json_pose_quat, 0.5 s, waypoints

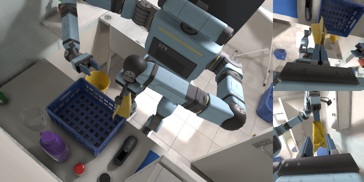R 531 -239 1374, 17 93 34, 98 -18 0, 40. L 557 -31 1448, -5 0 -100, 3 -100 0, 2. Camera 935 116 2107, -52 -15 -84, -56 80 20
{"right": {"position": [0.531, -0.239, 1.374], "rotation": [0.525, -0.440, -0.369, -0.628], "gripper": 0.040}, "left": {"position": [0.557, -0.031, 1.448], "rotation": [0.001, 1.000, 0.013, -0.024], "gripper": 0.002}}

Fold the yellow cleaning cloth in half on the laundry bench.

{"right": {"position": [0.531, -0.239, 1.373]}, "left": {"position": [0.552, -0.034, 1.447], "rotation": [0.000, 0.987, -0.158, -0.016], "gripper": 0.000}}
